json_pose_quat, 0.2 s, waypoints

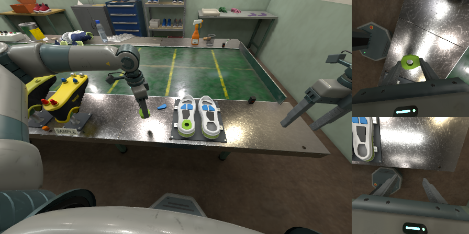R 440 -393 207, 0 0 -100, 0 -100 0, 88. L 513 227 112, 0 1 -100, 82 57 0, 63. Base. Head 8 49. Camera 131 10 543, 64 9 -76, 14 -99 0
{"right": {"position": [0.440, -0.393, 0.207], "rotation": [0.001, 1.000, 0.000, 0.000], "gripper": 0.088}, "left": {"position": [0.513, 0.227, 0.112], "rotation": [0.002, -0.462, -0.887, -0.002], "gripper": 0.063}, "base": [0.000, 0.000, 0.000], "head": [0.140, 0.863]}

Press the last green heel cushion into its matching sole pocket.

{"left": {"position": [0.512, 0.145, 0.112], "rotation": [-0.001, -0.517, -0.856, 0.001], "gripper": 0.053}, "base": [0.000, 0.000, -0.001], "head": [0.138, 0.862]}
